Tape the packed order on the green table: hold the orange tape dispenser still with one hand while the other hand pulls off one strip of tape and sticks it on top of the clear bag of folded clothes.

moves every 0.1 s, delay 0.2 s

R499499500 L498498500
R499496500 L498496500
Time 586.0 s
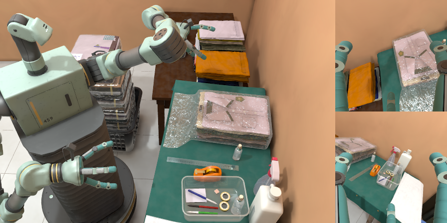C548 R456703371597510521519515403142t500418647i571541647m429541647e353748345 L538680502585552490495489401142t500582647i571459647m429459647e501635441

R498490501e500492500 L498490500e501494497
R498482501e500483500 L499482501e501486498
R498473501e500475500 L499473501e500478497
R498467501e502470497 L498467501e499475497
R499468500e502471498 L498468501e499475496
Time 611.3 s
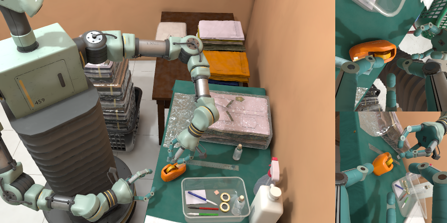C548 R482757389580517557557451434070t500457646i537521646m463521646e366740371 L508749407453584473471456415029t500520646i521488645m481488645e522673487

R520515516t500504499i495497499m505497499 L502493502525460492500t500498499i498501499m502501499e503484485
R518512514t500501501i500500501m500500501 L502494502523459490500t500492497i491505496m510506496e502487483
R515509511500501500500e520497512 L502496502520458488500t500499500i498501500m501501500e502489482
R514506511e518495508 L501497501518457487500t500502501
R513507510e517499506 L500500501516457486500i502499502m496498502
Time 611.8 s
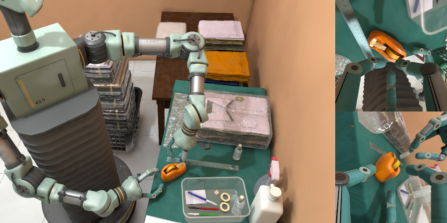C548 R491763395581517555556451433062t500461646i534519646m466520646e374741378 L511747409476596487524493403016t500515645i515491645m487492645e523666483

R514505510e517496507 L499499500514457486500
R513504510 L498500500511457484500
R511503509t500505500i496498500m504497500 L497502500509456483500
R507501506t500513500i489494500m511494500 L496503500506456481500
Rt500513500i489494500m511494500 L496505499504457480500
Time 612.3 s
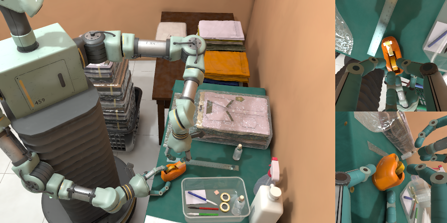C548 R497766400582517555555451433064t500461647i535520647m465520647e381739382 L512748409501600501577500436022t500519647i516491647m484491647e524664474

Rt500502499i497498499m503498499 L497506499502458479500
Rt500505497i494496497m509493496 L497507499500458478500
Rt500511495i488493494m517488492 L497508500498458476500
Rt500514494i485491493m519488491 L497510500497459475500
R498499501i489494495m518488492 L496511499496461475500e488513458
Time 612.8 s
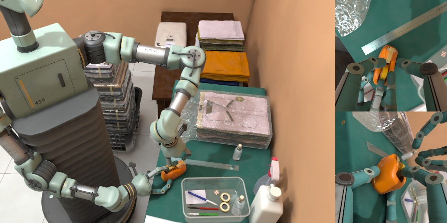C548 R498767401582517555555451433046t500468646i524514645m471517647e383738383 L512750409526595515596474495022t500519647i516491647m484491647e523666461

R498501501t500517494i493496498m520485491 L497511499495464476500e487509459
Ri495497500 L498513499496473482500e488507466
R499500501m519484491 L499514500497483488500e491510478
L499510500e495509490
Rm519482491
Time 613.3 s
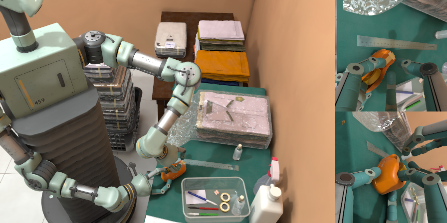C548 R498767400582516555555451432038t500470646i517510642m473518646e383738384 L512756409545584530573446543022t500519647i516491647m484491647e518671445

hold
L498499501500500500500
Ri496497499m518481490
L499499501
L501504502500499500500
L503509503
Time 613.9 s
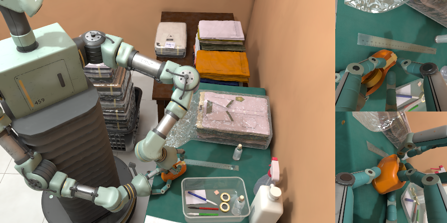C548 R498767401582516555555451432038t500470646i516510642m472517647e384738384 L512758409547583531569444546022t500519647i516491647m484491647e517673442

Ri497497500m517481490 L503511504
L502510503
L500509502
Ri498498500m517480490 L499508500
L499505500
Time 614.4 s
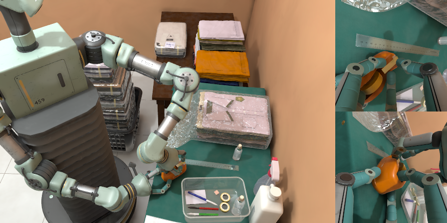C548 R498767401582516555555451432039t500470646i516510642m472517647e384738384 L513762411546583531569444547022t500519647i516491647m484491647e517676443

hold
Ri499499501m517480490 Li499497500m499497500
Lm499497501
Li499496501m499496501
Lt500496500i496498501m503499501
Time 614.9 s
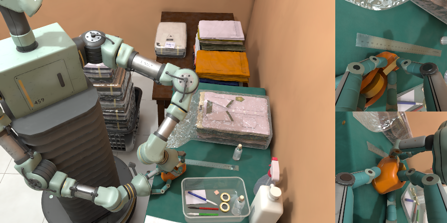C548 R498767401582516555555451432039t500470646i516510642m472517647e384738384 L513764410546583531569444547021t500519647i517493646m484493646e517677443

Rt499516494i500499501m517479490 Lt500495500i496499501m504500501
L500500501t500495500i495500500
L501500502i496499500
Lt500496499i493501498m506501498
L501499502t500493497i489503495m510503495
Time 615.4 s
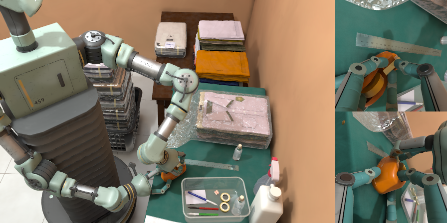C548 R498767401582516555555451432039t500470646i517510642m472517647e384738384 L513764410546583531569445547014t500514647i515494647m486494647e517677443

Rt499516494i501499502 Lt500492496i488505494m512505494
hold
hold
hold
hold
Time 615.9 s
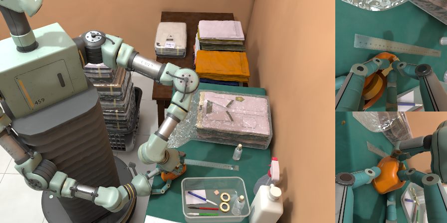C548 R498767401582516555555451432039t500470646i517510643m472517647e384738384 L514764411546583531569444547007t500510645i512495646m489495646e517677444

L498497500t500497499i491503496m509503496
L498495500t500498499i492502496m508502496
L499493500t500499500i492501497m507502497
L499492501i493502497
Rt499517494i502500502m518480490 L499491501i494502497m506502497
L499491501i495501498m505501498
L499492500i496501499m504501499
